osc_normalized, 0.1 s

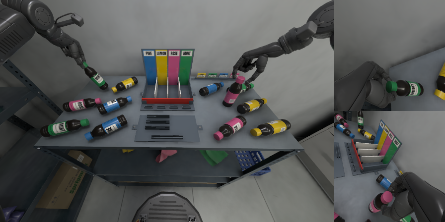R 551 -289 1047, -11 12 -99, 75 66 0, 23, tips 15 21 124, 15 73 125, 7 43 73, -10 41 65, -22 40 58. L 645 407 1057, -1 0 -100, -95 -31 1, 13, tips 15 -28 124, 15 -66 125, 6 -45 62, -10 -42 56, -22 -42 51. Base. Head 2 40. Camera 142 2 1292, 67 2 -74, 3 -100 0

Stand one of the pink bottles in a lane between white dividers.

[0.003, 0.001, 0.001, 0.031, 0.039, 0.151, 0.52, 0.000, 0.000, 0.000, 0.000, 0.000, 0.000, 0.000, 0.000, 0.000, 0.000, 0.000, 0.000, 0.006, -0.004, 0.009, 0.001, -0.004, -0.001, 0.005, -0.009, 0.000, 1.00, 0.000, 0.000, 0.000, 0.000, 0.000, 0.000, 0.000, 0.000, 0.000, 0.000, 0.000, 0.000, 0.000, 0.000, 0.000, 0.000, 0.000, 0.000, 0.000, 0.000]
